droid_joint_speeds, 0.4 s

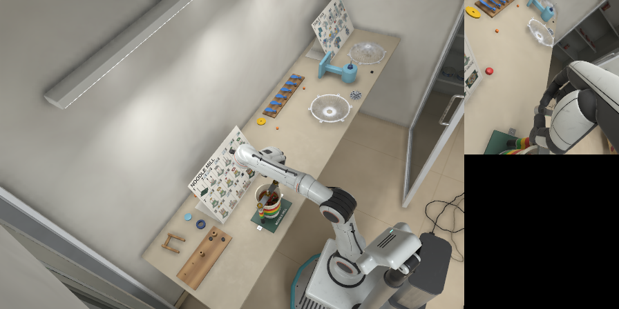R joints 9 10 88 -74 114 56, 522 -205 204, -14 2 -99, -23 -97 1, 8, tips 25 45 155, 25 85 156, 9 64 89, -15 61 79, -31 59 72. Torso joints 408. Base. Camera 74 533 1527, 41 -44 -80, -85 -50 -16

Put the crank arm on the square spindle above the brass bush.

[-0.36, -0.15, 0.03, -0.36, 0.87, 0.03, 1.00, 0.000, 0.000, 0.000, 0.000, 0.000, 0.000, 0.000, 0.000, 0.000, 0.000, 0.000, 0.000, 0.000, 0.000, 0.000, 0.000, 0.000, 0.000, 0.000]
